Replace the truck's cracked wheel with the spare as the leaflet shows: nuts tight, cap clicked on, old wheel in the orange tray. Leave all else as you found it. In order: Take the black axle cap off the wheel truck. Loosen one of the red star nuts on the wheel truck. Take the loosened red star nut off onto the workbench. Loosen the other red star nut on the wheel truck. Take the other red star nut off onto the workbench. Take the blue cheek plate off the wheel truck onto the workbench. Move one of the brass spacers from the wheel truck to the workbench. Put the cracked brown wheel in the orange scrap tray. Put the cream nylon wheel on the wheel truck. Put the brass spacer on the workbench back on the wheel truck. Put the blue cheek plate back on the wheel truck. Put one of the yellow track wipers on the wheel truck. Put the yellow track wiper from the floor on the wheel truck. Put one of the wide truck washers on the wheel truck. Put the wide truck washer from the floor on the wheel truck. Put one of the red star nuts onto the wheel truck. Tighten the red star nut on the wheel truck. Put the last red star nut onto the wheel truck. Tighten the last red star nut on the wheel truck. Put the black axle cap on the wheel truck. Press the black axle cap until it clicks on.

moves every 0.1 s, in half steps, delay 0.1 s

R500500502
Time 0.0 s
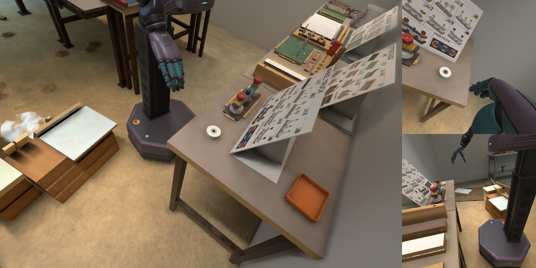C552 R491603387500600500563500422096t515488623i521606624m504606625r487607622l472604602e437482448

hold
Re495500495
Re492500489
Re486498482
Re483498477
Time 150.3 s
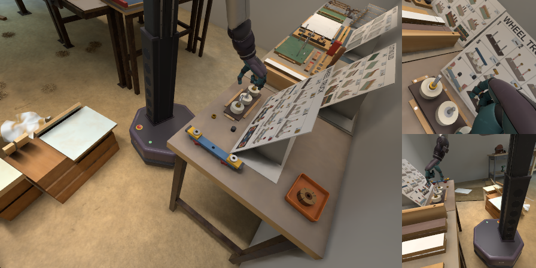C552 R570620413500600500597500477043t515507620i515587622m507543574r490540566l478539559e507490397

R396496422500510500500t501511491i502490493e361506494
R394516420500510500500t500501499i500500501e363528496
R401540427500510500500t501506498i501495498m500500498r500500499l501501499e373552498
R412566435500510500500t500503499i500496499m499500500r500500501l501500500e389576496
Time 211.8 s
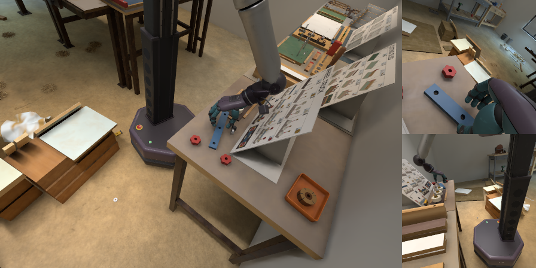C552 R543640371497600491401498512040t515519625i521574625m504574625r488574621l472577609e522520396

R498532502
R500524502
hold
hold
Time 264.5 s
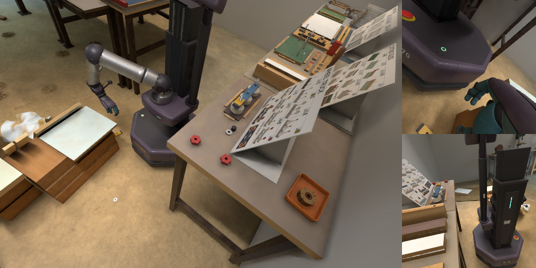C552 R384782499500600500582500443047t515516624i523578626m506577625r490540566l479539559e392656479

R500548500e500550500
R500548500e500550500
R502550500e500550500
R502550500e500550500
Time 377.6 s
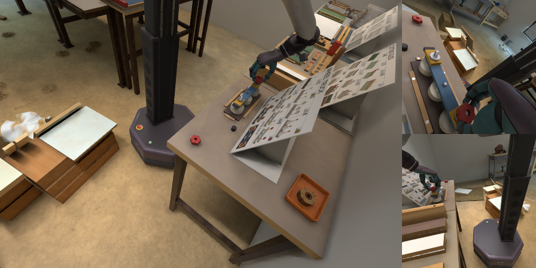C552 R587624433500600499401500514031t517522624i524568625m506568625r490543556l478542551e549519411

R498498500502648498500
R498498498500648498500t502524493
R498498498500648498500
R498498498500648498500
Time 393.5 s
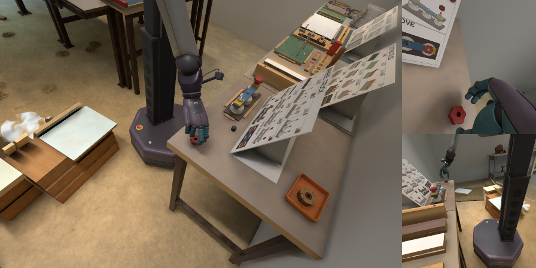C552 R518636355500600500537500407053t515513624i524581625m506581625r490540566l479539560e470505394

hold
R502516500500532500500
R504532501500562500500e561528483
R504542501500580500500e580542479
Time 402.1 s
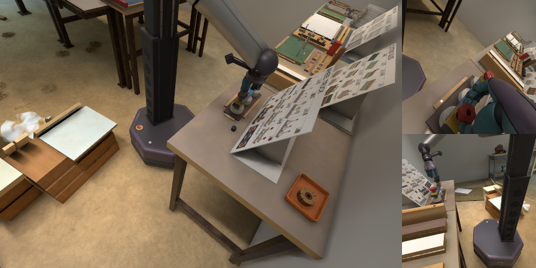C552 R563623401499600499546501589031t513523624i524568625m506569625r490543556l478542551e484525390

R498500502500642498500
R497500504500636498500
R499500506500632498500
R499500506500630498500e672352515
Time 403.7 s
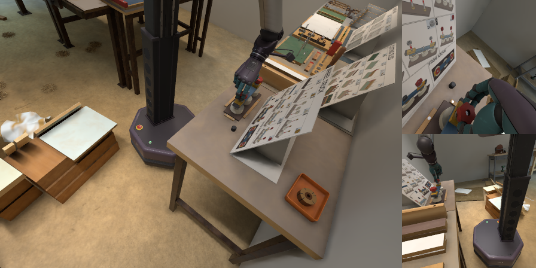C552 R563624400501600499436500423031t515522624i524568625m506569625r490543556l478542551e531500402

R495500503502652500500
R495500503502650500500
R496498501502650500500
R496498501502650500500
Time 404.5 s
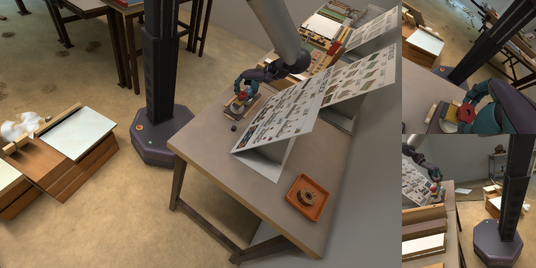C552 R563624401500600499437501578031t515522624i524568625m506569625r490543556l478542551e518516394

R498498502502652498500
R496500501500650498500e349514484
R496500501500650500500e339518495
R498498502500652498500
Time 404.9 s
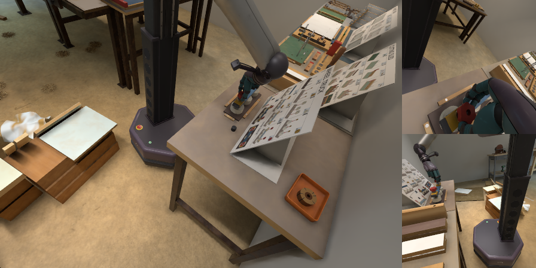C552 R563624401499600499521501598031t514523624i524568625m506570625r490543556l478542551e497517390

R498498502500652498500
R498498502500650498500
R498500502500646498500
R498500502500634498500
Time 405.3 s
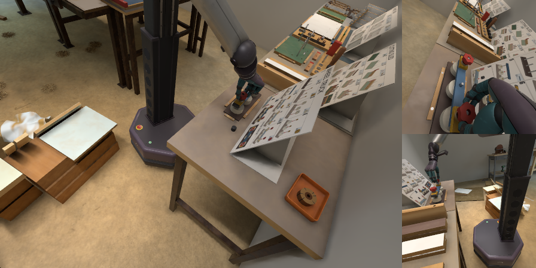C552 R563624401499600500589501546031t514523624i524569625m506570625r490543556l478542551e477514391

R496498501498594498500
R496498501498550498500
hold
Rt504518495i498490497m500491497
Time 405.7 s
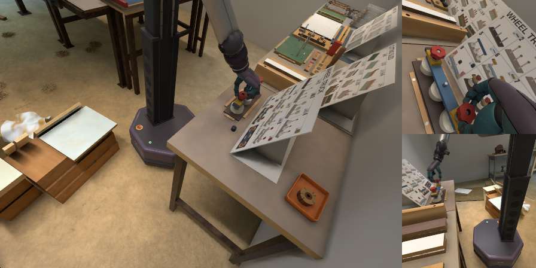C552 R563624401500600500600500497031t515523624i524569625m506570625r490543556l478542551e485500392

Rt503515497i498492498m500492498
Rt503517496i498490497m500491497
R498498502t501509499i499495499m500495499
Rt499500500i501500500m500499500e512492502
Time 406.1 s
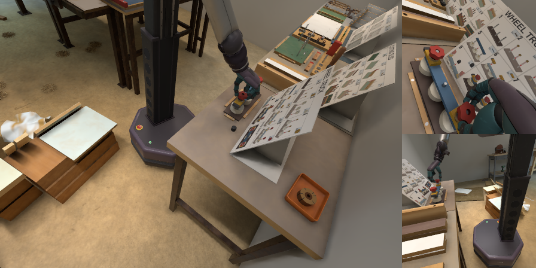C552 R563624401500600500600500496032t515523624i524570625m506570625r490543556l478542551e485500392

R499496504500478500500t500498500i500502500m500502500
R499498504500438500500t500496500i500504500m500504500
R498498502500402500500t500492500i500509500m500509500r500499502l500499501e391626498
R495498495498376500500t501492500m500507500r500496504l501498505
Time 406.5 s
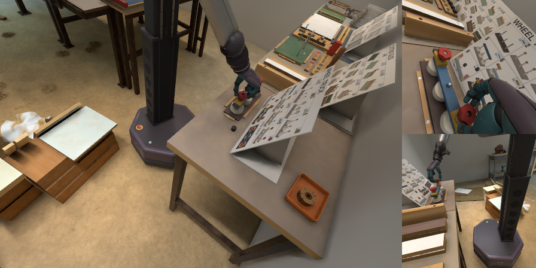C552 R563624402500600500599500516039t515519624i524573625m506574626r490543556l478542551e481503392

R497496495500364500500t500495500i500504500r500499505l500499503
R500498498500356500500t500499500i499501500r500499503l501498505
R502498502502354500500r500501504l500500503
R502498502502354500500t500501500
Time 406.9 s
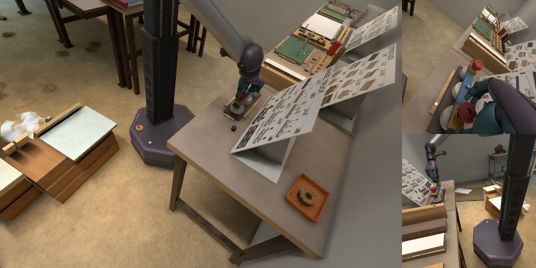C552 R562624400500600499558501581051t515513624i524580626m506579626r490541561l478540556e475523392

R499496504502354500500r500501503l500500502
R499496504502354500500r500500502
R501496504502354502500e642482511
R502498502500354502500r500499501
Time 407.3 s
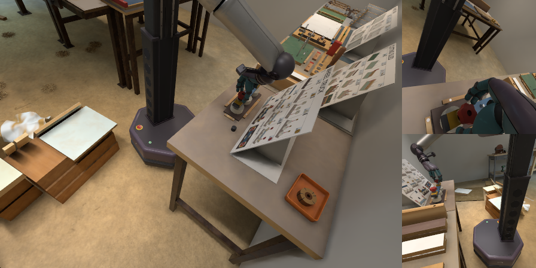C552 R562624400501600500477501597050t515514624i523580626m506579626r490541565l478540559e495527390

R502498502500354502500r500499501l501499501
R501496504500354502500
R501496504500354502500
R502498502500354502500
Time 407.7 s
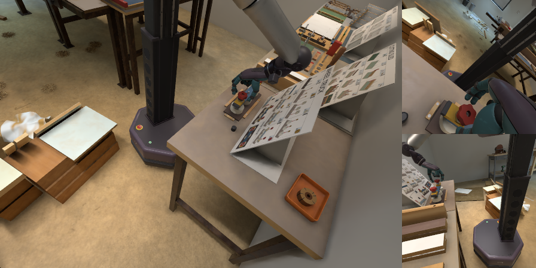C552 R562624400501600500412501547050t515514624i523580626m506579626r490540566l479539560e515523393

R500498502500354502500
R500498502500354502500
R499498504500354500500
R499498504500354500500e509442509
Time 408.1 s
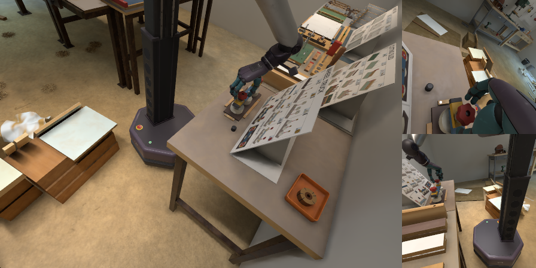C552 R563624400500600500407500464050t515514624i523580626m506579626r490540566l479539560e524515396

R499498504500354500500
R497498504500356500500
R498498502500356500500e475442502
R497498504500356500500
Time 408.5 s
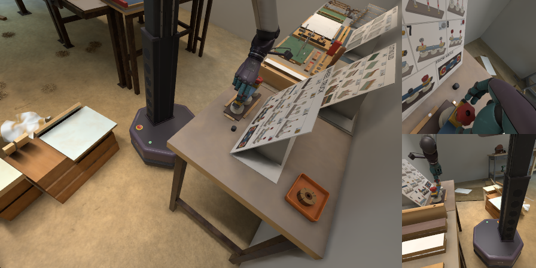C552 R563624400500600500466500406050t515514624i523580626m506579626r490540566l479539560e525504397

R497498504500356500500e441450491
R495498505500356498500
R495498505500356498500
R495498505500356498500e389480482
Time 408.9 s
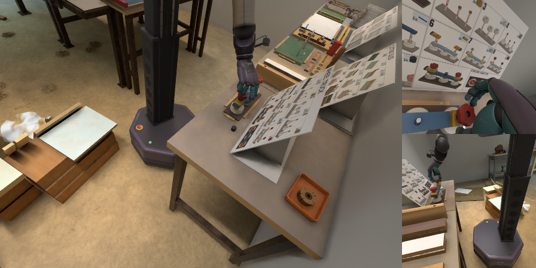C552 R564624400500600500549500413050t515514624i523580626m506579626r490540566l479539560e516495397

R495498503500356500500
R492500503500358500500
R490500501500360500500
R488500496500362500500e325622483
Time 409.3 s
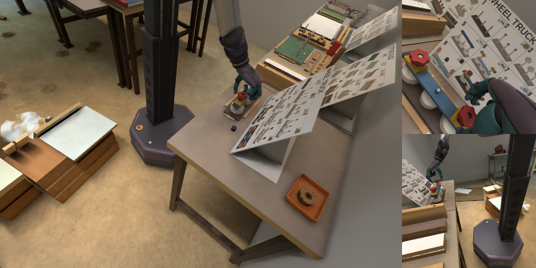C552 R564623402500600500598500479050t515514624i523580626m506579626r490540566l479539560e498494394

R490498488498362500500e368640491
R494496489500362498500
R497498493502360498500
R498498498502358500500
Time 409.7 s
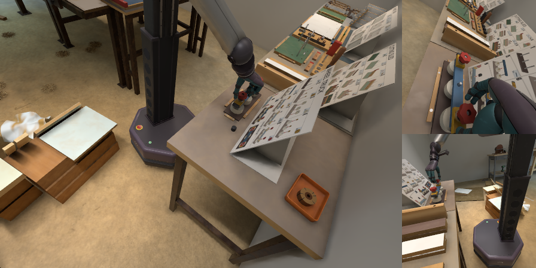C552 R563624401500600498582501557050t515514624i523580626m506579626r490540566l479539560e475513392

R500498500502356500500
R502496502502356500500
R502496502504356503500e633522501
R501496504502356502500
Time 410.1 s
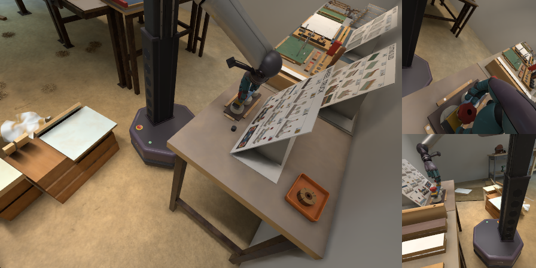C552 R562624400501600498511501599050t515514624i523580626m506579626r490540566l479539560e488523390

R501496504502356502500e625508514
R502496502500356502500e613500518
R502496502499356504500
R500498502499356504500
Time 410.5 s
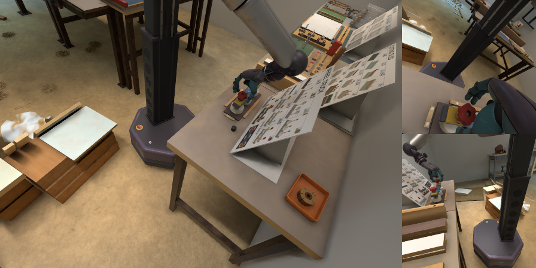C552 R562624400501600500433501574050t515514624i523580626m506579626r490540566l479539560e508524391

R500498502500362502500e572466521
R500498502500402502500
R500496502500448502500
hold
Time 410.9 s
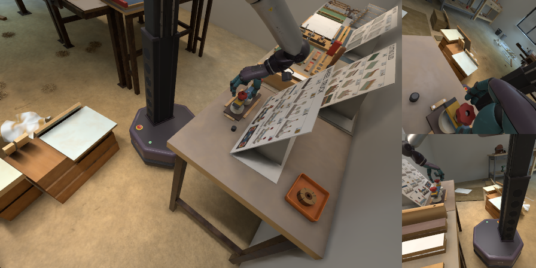C552 R563624401500600500401500511050t515514624i523580626m506579626r490540566l479539560e521519395

hold
hold
R500500502t500506500i500494500m500494500
R500502502t500512500i500488500m500488500
Rt500512500i500488500m500487500
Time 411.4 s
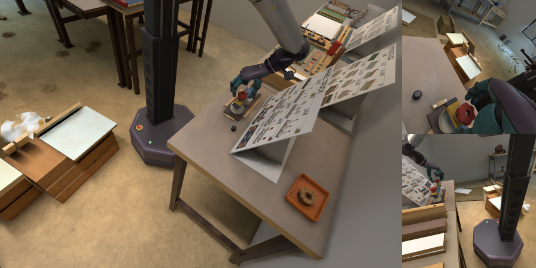C552 R563623400500600500400500508048t515515624i523578626m506578626r490540566l479539560e522518395

Rt500511500i500494500m500494500
Rt500503499m500498499
Rt501512497i499494498m500494497r500500498l500501498
Rt501520494i499489497m500489496r500500497l501500497
R500500502500508500500t502523494i499488497m500488496r500500497l501500497
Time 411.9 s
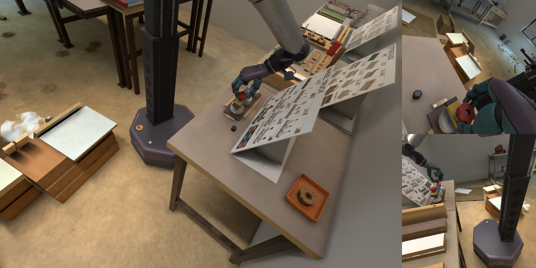C552 R563624401500600500400500508032t515522625i524569626m506569625r490540565l479539558e522519395

R500500502500548500500t502524493i499488497m500488496r500500497l501500497e485518494
R498500502500594498500r500500497
R498500500500628498500i498488497m499487496r500500497l500500498e438540481
R498498500500642498500r500500497l500500498
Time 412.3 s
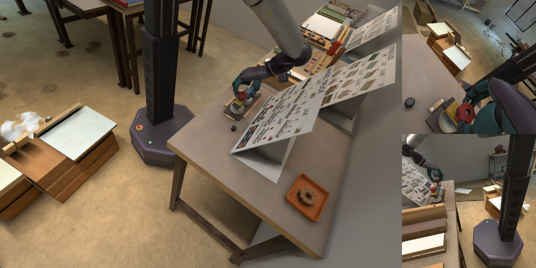C552 R563624401500600499408500539031t515523624i525569625m507569625r490540561l479539555e520521394

R498500500500646500500e404530480
R498500502500646500500r500501498l500501498
R498500502502646498500e375516486
R498500500500646498500
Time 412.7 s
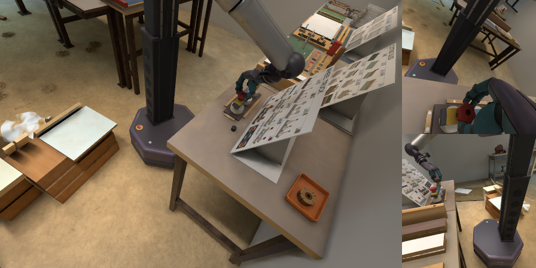C552 R563624401499600499469501595031t515523624i524568625m506569626r490541558l479540553e505525391

R498498500500646498500m500488496r499501499l500501499e361500500
R498498500500646498500
R498498500500646498500
R498500502500644498500r500501499l500501499
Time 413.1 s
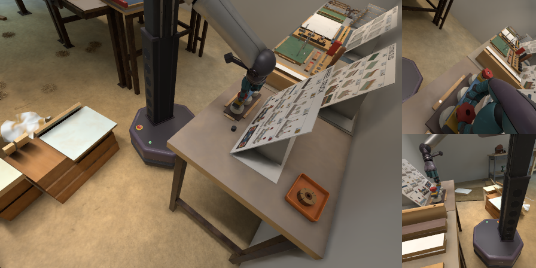C552 R563624401499600500552501586031t515523624i524568625m506569626r490542557l478541552e483525391

R498500502498640498500
R499500504498634498500
R499500506500630498500
R499498504500628498500e677364518
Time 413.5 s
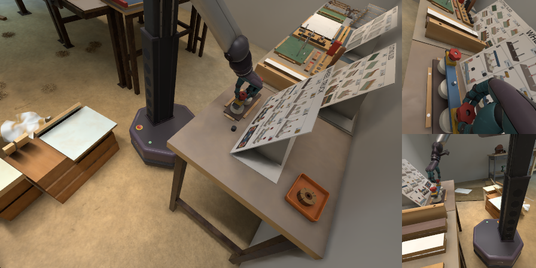C552 R563624401499600500598501521031t514522624i524568625m506569625r490542556l478542551e475511392

R500498502498630498500
R498498500496636501500t507525494r500501500
R496498499495640503500e664474538
R494498499495644503500
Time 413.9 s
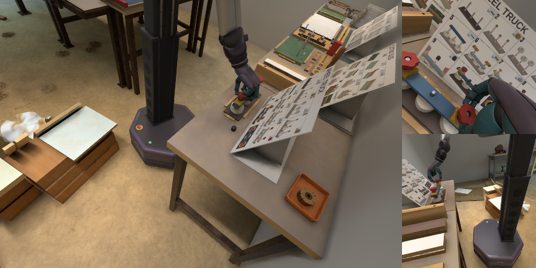C552 R564624400501600502584500446031t513521624i524566625m506568625r490543556l478542551e504492395

R494500501497644504500
R495500503497646504500e597526528
R497500504499646504500
R497500506499646504500e549544509
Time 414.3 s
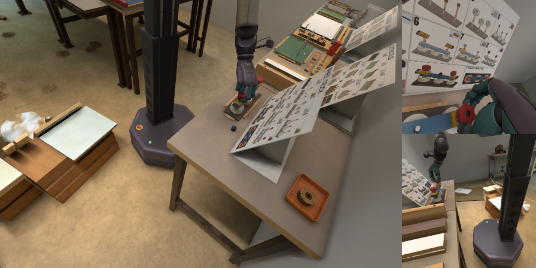C552 R563624400502600500514500401031t515521625i524567625m506567625r490543556l478542551e524493400

R497498506500646502500
R499500506502644502500
R499500504502646502500
R499500504502646502500e492560485
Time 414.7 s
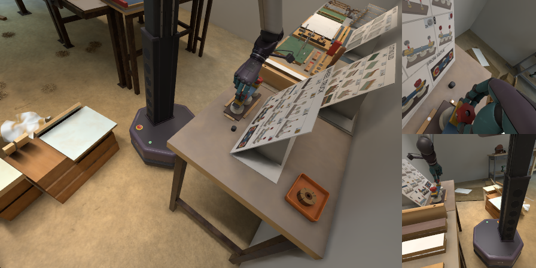C552 R563624400501600499434500424031t515522625i524567625m506568625r490543556l478542551e531501401

R499500504502646500500
R499500504502644500500
R500500502502644500500
R500500502502646500500
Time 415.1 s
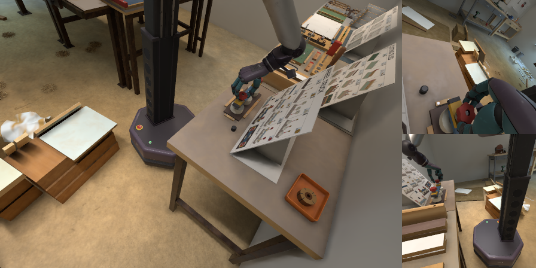C552 R563624401500600499400500500031t516522625i524568625m506568626r490543556l478542551e528511398

R500500500500646500500
R500500500500646498500
R500500500500646498500
R500500500500646498500
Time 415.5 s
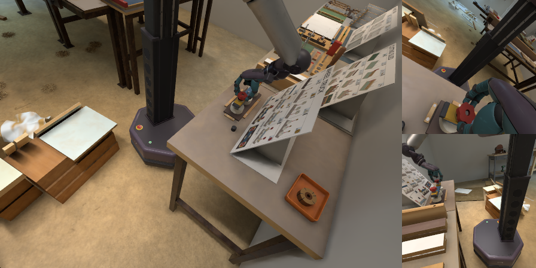C552 R563624401500600499435501576031t516522625i524568625m506568626r490543556l478542551e518517394

R498500500502646498500
R498500500500646498500e363508484
R498500500500646498500e354506493
R498500500500646498500e350504502
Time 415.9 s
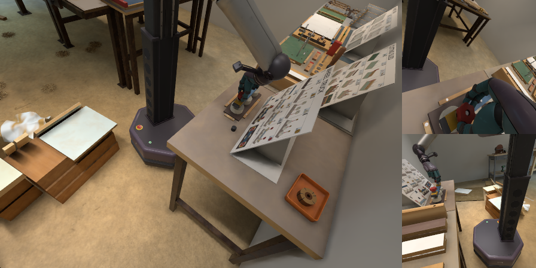C552 R563624401499600499515501599031t516522625i524568625m506568626r490543556l478542551e499519390

R498500500500646498500
R498500500500646498500e407458513
R498500502500644498500
R497500504498640498500
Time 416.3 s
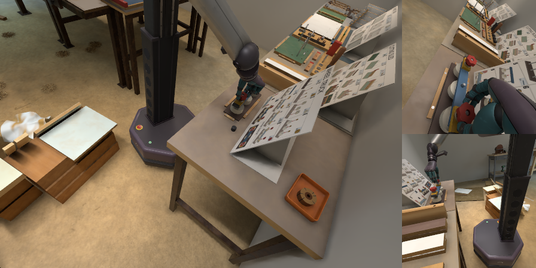C552 R563624401499600500584501554031t516522625i524568625m506568626r490543556l478542551e478516391

R497500504498624498500
R496498501498582498500
hold
R496498501498514500500
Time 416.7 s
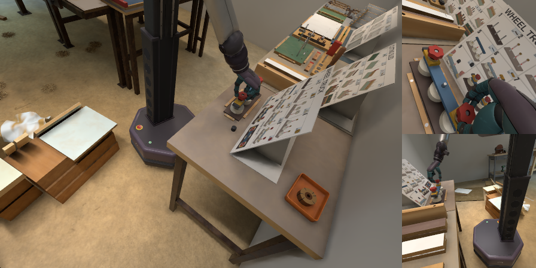C552 R563624400500600501600500492031t516522625i524568625m506568626r490543556l478542551e487499392

hold
hold
Rt502522494i498489497m500490496e510494501
R497498504500492500500t501510498i499495499m500495498
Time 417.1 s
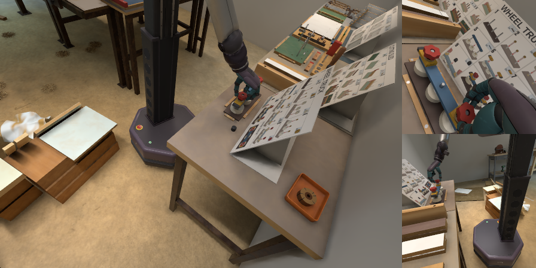C552 R563624400500600500599500488031t516522625i524568625m506569626r490543556l478542551e489498393

R499498506500460500500t500499500i500501500m500501500
R499498506500422500500t500497500i500502500m500502500
R498498502500392500500t500496500i500504500m500504500
R495498493498378500500t500492500i500510500m500511500r500499502l500499501
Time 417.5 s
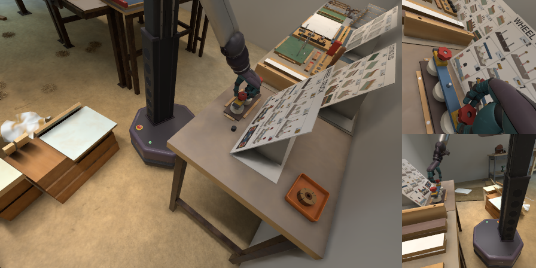C552 R563624402499600501599500516036t516519625i524570626m506571626r490543556l478542551e482503392

R495498491498370498500t499492500m500509500r500500504l501498505
R499498496500360498500t499496500r500499505l500499504
R500498500502354500500t500501500m500501500r500499503l501498504
R502498502502352500500r500497504l501498503
